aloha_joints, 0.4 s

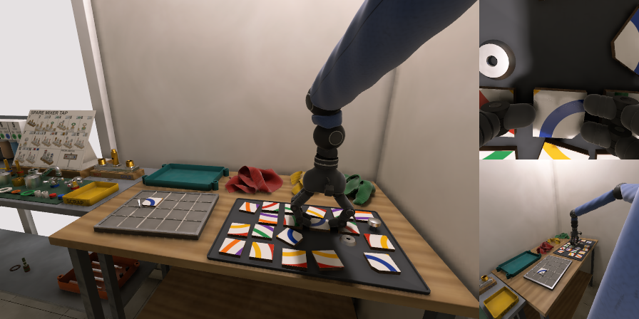R joints 107 47 -127 89 -66 12 22, 825 -441 14, 0 0 -100, -33 94 0, 46, tips 0 -35 159, 15 33 160, -15 33 160. Torso joints 633. Base. Camera 225 -571 390, 79 54 -29, 56 -83 -1
[1.868, 0.812, -2.212, 1.550, -1.152, 0.203, 0.377, 0.30, 0.000, -0.035, 0.159, 0.015, 0.033, 0.160, -0.015, 0.033, 0.160, 0.633, 0.000, 0.000, 0.000]

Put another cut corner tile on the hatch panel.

[1.867, 0.812, -2.212, 1.551, -1.152, 0.202, 0.377, 0.20, 0.000, -0.032, 0.157, 0.015, 0.032, 0.160, -0.015, 0.032, 0.160, 0.633, 0.000, 0.000, 0.000]
